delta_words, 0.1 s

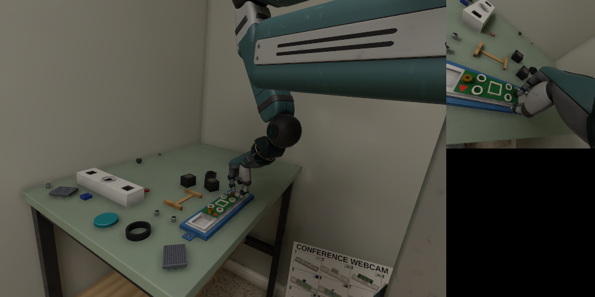R 64 286 589, -2 100 4, -55 -4 84, 11, tips 14 29 124, 15 66 125, 6 43 74. Base. Camera 1133, 2 26 96, 100 -8 0

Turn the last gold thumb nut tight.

R left 5 down 11 near 6 tipnear 2 ccw 1 tipright 1 open 1t501499500i500499501m500500500
